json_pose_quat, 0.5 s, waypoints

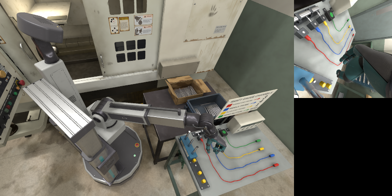R 244 -718 219, -46 -23 -86, 67 -72 -16, 28, tips 15 26 122, 24 69 123, 7 69 123, -9 32 78, -18 32 70. Base. Camera -235 -573 1020, 53 38 -76, 62 -79 3
{"arm": {"position": [0.244, -0.718, 0.219], "rotation": [0.019, 0.890, 0.371, -0.265], "gripper": 0.028, "thumb": [0.015, 0.026, 0.122], "index": [0.024, 0.069, 0.123], "middle": [0.007, 0.069, 0.123], "ring": [-0.009, 0.032, 0.078], "little": [-0.018, 0.032, 0.070]}, "base": [0.000, 0.000, 0.000]}

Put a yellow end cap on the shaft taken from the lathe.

{"arm": {"position": [0.169, -0.706, 0.165], "rotation": [-0.004, 0.897, 0.441, -0.035], "gripper": 0.029, "index": [0.023, 0.068, 0.123], "ring": [-0.009, 0.031, 0.078]}}
